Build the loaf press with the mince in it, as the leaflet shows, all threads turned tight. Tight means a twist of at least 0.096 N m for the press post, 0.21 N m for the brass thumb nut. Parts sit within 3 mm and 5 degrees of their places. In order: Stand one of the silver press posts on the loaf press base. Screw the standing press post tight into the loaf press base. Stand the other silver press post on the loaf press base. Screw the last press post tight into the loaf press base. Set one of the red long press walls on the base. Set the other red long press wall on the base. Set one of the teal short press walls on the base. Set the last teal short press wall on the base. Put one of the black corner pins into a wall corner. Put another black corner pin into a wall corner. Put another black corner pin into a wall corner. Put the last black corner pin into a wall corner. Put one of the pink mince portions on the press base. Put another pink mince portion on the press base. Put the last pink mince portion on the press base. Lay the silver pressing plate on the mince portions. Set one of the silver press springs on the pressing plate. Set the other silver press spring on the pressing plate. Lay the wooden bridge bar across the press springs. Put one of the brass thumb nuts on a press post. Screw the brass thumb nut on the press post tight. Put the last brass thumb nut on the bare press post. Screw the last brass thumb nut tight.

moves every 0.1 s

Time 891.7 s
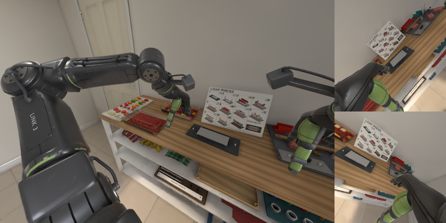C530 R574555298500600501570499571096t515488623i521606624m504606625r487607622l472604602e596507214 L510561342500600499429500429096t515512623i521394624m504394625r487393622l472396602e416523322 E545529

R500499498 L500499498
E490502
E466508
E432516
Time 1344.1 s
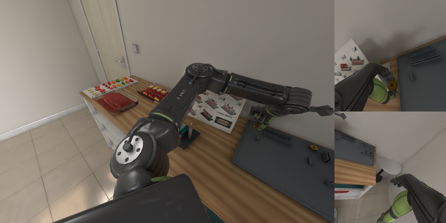C538 R585537184500600500594499533096t515488623i521606624m504606625r487607622l472604602e558533115 L604594350501600500471500404022t515473625i524436626m506436625r490459557l478459552e525540350 E571537

L462479546500484501500r499499499l500499499e470495515
L462480545500485501500e471496513
L462479545500484501500e471497511
L462480545501484501500r500498499e473499509
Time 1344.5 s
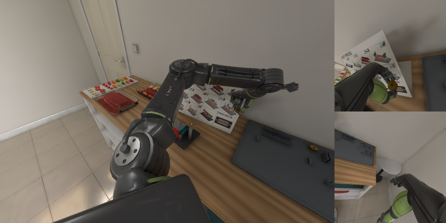C538 R585537184500600500594500533096t515488623i521606624m504606625r487607622l472604602e558533115 L587586369500600500494500400022t515473625i525436626m506436625r490458556l478458551e511539356 E571537

L462480544501484500500e475500508
L463481543500485500500e477500507
L465481542500485500500e480500505
L471485535501488501500e486500503
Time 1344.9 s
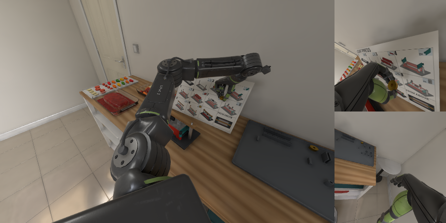C538 R585537184501600500594499533096t515488623i521606624m504606625r487607622l472604602e558533115 L573578388500600500516500401022t515473625i525436626m506436625r490457556l478458551e501539358 E571537

L478489525501491501500e491501502
L488493512e495499501
L496497503
L500498499500500500500
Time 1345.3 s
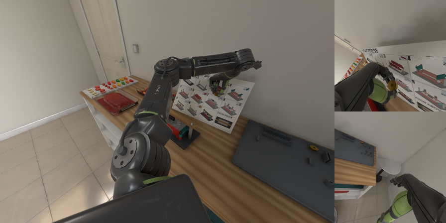C538 R585537184501600500594499533096t515488623i521606624m504606625r487607622l472604602e558533114 L568577393500600500522500402022t515473625i525436626m506436625r490457556l478458551e498539359 E571537

hold
hold
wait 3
L499499498
hold
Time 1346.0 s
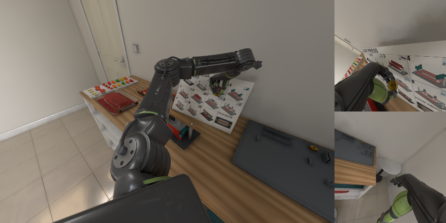C538 R585537184500600500594499533096t515488623i521606624m504606625r487607622l472604602e558533114 L568577392499600500522500402022t515473625i525436626m506436625r490457556l478458551e498539359 E571537

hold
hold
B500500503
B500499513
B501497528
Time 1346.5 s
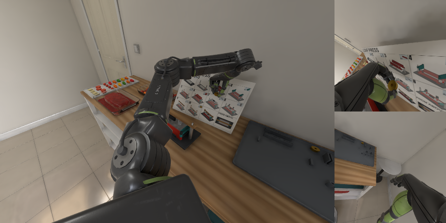C538 R585537184500600500594499533096t515488623i521606624m504606625r487607622l472604602e558533114 L568577392499600500522500402022t515473625i525436626m506436625r490457556l478458551e498539359 E571537

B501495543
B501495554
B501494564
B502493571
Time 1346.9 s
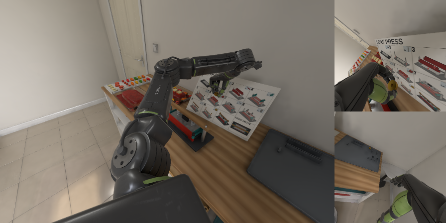C538 R585537184500600500594499533096t515488623i521606624m504606625r487607622l472604602e558533115 L568577392499600500522500402022t515473625i525436626m506436625r490457556l478458551e498539359 E571537

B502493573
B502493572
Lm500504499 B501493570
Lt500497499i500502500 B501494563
